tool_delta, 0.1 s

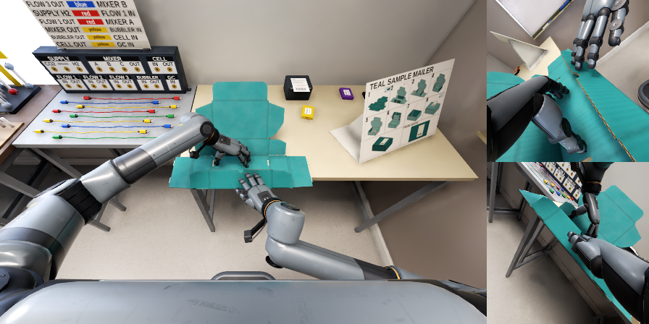R 39 604 246, -3 100 10, -35 -10 93, 29, tips 58 103 74, 33 142 97, 6 154 98, -22 144 97. L -44 606 422, 3 100 1, -100 3 -1, 96, tips 17 12 121, 29 -104 124, 6 -106 124, -18 -106 121. Base. Head 0 55. Camera 1482, 0 82 58, 100 0 0

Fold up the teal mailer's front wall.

R499478499493502492501t500500500i500500500r500500500 L502503521499502501489t498494501i500500500m500500502r500500500 E501500
